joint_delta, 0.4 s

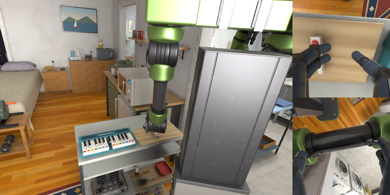R joints -5 77 128 -3 115 2, 274 -200 1612, 0 0 -100, 100 0 0, 126, tips 0 -75 146, 12 74 147, -12 74 147. L joints -1 4 87 -35 -111 -65, 447 276 928, -1 0 -100, -53 85 0, 38, tips 0 28 145, 12 -27 146, -12 -27 147. Torso joints 815. Base. Camera -619 191 1641, 92 12 -38, 15 -99 6

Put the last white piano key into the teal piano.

R500500501500499500500 L436563397534498600499t500499500i500500500m500500500 B500500500
